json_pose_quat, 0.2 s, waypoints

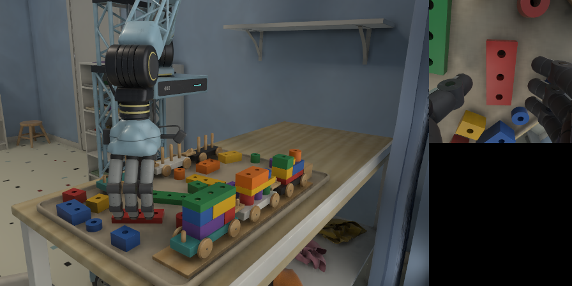R 600 -616 55, 2 -2 -100, 59 -81 3, 73, tips 0 -49 176, 30 47 178, 0 47 178, -30 47 178. Base. Camera 1096 -1063 357, -54 80 -26, 82 57 2
{"arm": {"position": [0.600, -0.616, 0.055], "rotation": [0.012, 0.951, 0.309, 0.006], "gripper": 0.073, "thumb": [0.000, -0.049, 0.176], "index": [0.030, 0.047, 0.178], "middle": [0.000, 0.047, 0.178], "ring": [-0.030, 0.047, 0.178]}, "base": [0.000, 0.000, 0.000]}

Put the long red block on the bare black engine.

{"arm": {"position": [0.600, -0.617, 0.036], "rotation": [0.013, 0.951, 0.309, 0.006], "gripper": 0.063, "thumb": [0.000, -0.045, 0.176], "index": [0.030, 0.041, 0.178], "middle": [0.000, 0.043, 0.178], "ring": [-0.030, 0.041, 0.178]}}
